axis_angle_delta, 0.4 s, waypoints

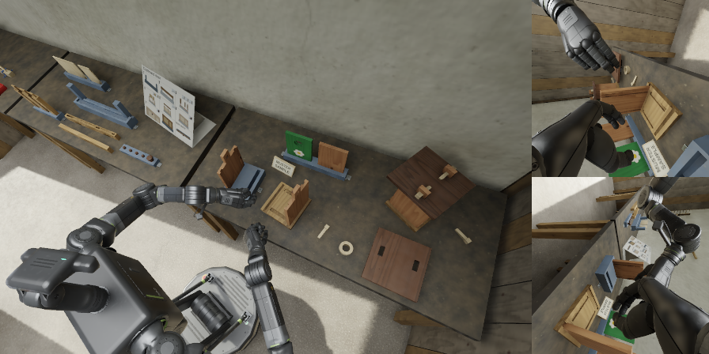R 459 -129 191, 76 8 -65, -9 100 1, 2, tips 16 41 122, 23 58 124, 6 57 124, -10 40 64, -21 40 58. L 524 27 201, 74 12 -67, -16 99 0, 46, tips 15 -16 124, 23 -77 125, 6 -77 125, -10 -41 66, -21 -39 60. Base. Camera 332 -444 1251, 25 39 -89, 67 -73 -13

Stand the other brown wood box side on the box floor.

right position: -3.8 0.1 -8.5; rotation: -0.29 -0.52 0.80 0.7; gripper: 1.3; thumb: -0.1 -0.8 0.2; index: 0.1 0.4 0.1; middle: 0.0 0.5 0.1; ring: 0.0 0.0 0.2; little: 0.1 -0.1 0.1
left position: 1.4 8.3 6.2; rotation: -0.10 0.46 0.88 3.0; gripper: 4.6; thumb: 0.0 0.0 0.0; index: 0.0 0.0 0.0; middle: 0.0 -0.1 0.0; little: 0.1 0.0 -0.1
base: 0.0 0.0 0.0
